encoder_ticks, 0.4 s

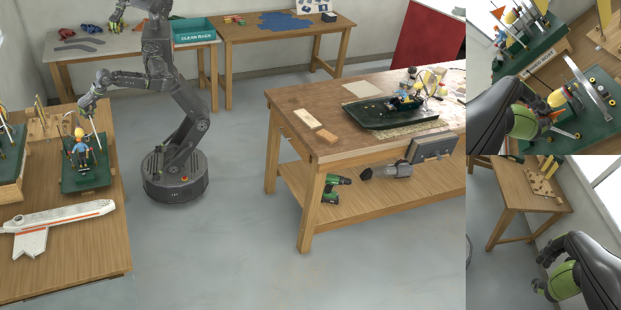R joints 55 109 -36 119 132 -72 -39, 301 -361 295, 0 0 -100, 58 82 0, 24, tips 15 28 124, 24 66 125, 6 66 125, -10 40 66, -22 39 60. L joints 94 107 -74 84 95 -73 -11, 317 662 258, 1 -1 -100, -98 -21 -1, 0, tips 15 -39 124, 24 -50 126, 6 -51 125, -10 -42 56, -22 -41 51. Torso joints 459. Base. Camera -189 2244 1231, -9 -78 -62, -99 11 1
2670,3286,1637,3399,3553,1227,1607,24,15,28,124,24,66,125,6,66,125,-10,40,66,-22,39,60,3114,3268,1204,3009,3125,1221,1922,0,15,-39,124,24,-50,126,6,-51,125,-10,-42,56,-22,-41,51,459,0,0,2048

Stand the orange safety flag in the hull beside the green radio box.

2670,3286,1637,3399,3553,1227,1607,24,15,27,124,24,66,125,6,66,125,-10,40,66,-22,40,60,3106,3270,1201,3033,3103,1238,1969,0,17,-52,120,22,-44,124,6,-45,122,-10,-43,56,-21,-41,51,459,0,0,2048
